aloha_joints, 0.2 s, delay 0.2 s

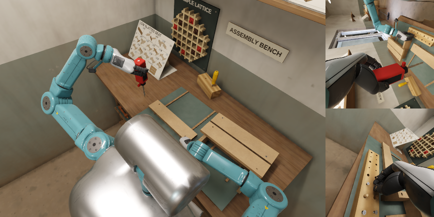R joints 77 12 -91 108 45 -63 44, 383 103 63, 0 0 -100, 52 85 1, 0, tips 15 39 125, 24 53 125, 6 52 125. L joints 119 96 -61 115 124 -76 -73, 379 382 451, 79 5 -62, -7 100 0, 36, tips 16 -21 124, 24 -72 126, 6 -71 125. Torso joints 315. Base. Camera -25 -134 959, 47 44 -77, 69 -73 0
[2.074, 1.669, -1.067, 1.999, 2.171, -1.328, -1.268, 0.37, 0.016, -0.021, 0.124, 0.024, -0.072, 0.126, 0.006, -0.071, 0.125, 1.343, 0.206, -1.589, 1.893, 0.785, -1.096, 0.768, 0.00, 0.015, 0.039, 0.125, 0.024, 0.053, 0.125, 0.006, 0.052, 0.125, 0.315, 0.000, 0.000, 0.000]

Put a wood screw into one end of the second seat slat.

[2.075, 1.668, -1.065, 1.999, 2.171, -1.330, -1.266, 0.21, 0.020, -0.057, 0.111, 0.021, -0.052, 0.120, 0.006, -0.053, 0.118, 1.353, 0.208, -1.579, 1.904, 0.796, -1.108, 0.770, 0.00, 0.015, 0.042, 0.123, 0.024, 0.052, 0.126, 0.006, 0.052, 0.126, 0.315, 0.000, 0.000, 0.000]
